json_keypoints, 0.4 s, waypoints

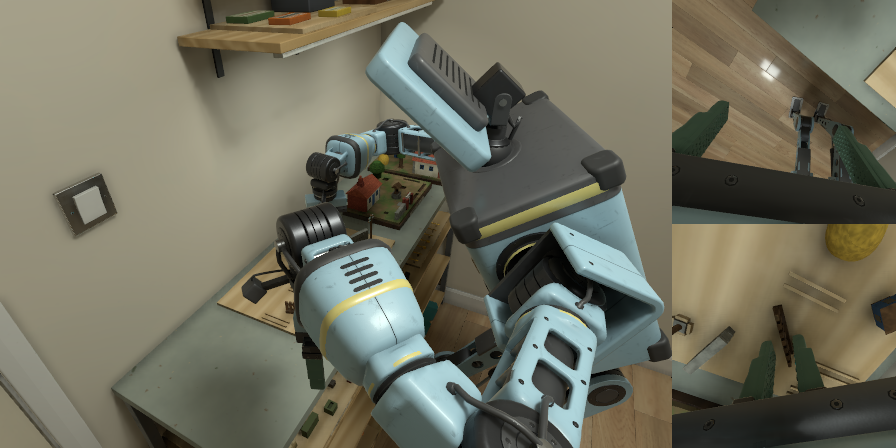R 470 -262 64, 0 -1 -100, 96 27 0, 20. L 408 301 244, -1 0 -100, 0 -100 0, 110. Base. Camera 330 702 741, 10 -82 -56, -100 -9 -4
{"right": {"points": [470.5, -260.8, 183.8, 451.1, -267.2, 63.9, 489.5, -256.4, 63.7]}, "left": {"points": [408.7, 300.8, 364.4, 408.1, 236.2, 244.2, 407.8, 366.2, 244.6]}, "base": [0.0, 0.0, 0.000]}

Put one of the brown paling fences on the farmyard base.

{"right": {"points": [469.9, -261.1, 156.6, 450.4, -267.4, 36.7, 488.8, -256.7, 36.5]}, "left": {"points": [408.8, 300.8, 364.3, 408.1, 236.2, 244.1, 407.9, 366.2, 244.5]}, "base": [0.1, 0.2, 0.000]}
